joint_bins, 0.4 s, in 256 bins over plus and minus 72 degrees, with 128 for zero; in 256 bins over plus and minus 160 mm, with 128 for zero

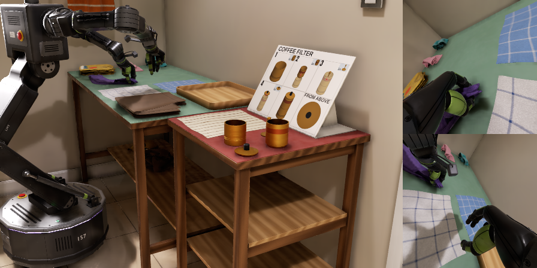R joints 107 75 -121 116 76 -34 18, 464 -280 895, 6 5 -100, 87 49 8, 39, tips 15 20 125, 24 74 126, 6 74 125, -10 41 66, -21 39 59. L joints 81 5 -107 85 46 -85 115, 518 -13 792, 2 0 -100, -91 -42 -2, 5, tips 17 -45 118, 22 -63 124, 6 -66 122, -10 -40 60, -21 -39 54. Torso joints 381. Base. Camera -856 -1862 1243, 69 66 -31, 69 -72 -1

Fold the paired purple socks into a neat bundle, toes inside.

128 128 128 128 128 128 128 105 128 128 128 128 128 128 128 128 128 128 128 128 128 128 128 129 130 129 132 128 127 129 0 128 122 126 128 133 126 128 133 127 128 127 127 127 126 126 128 128 128 128
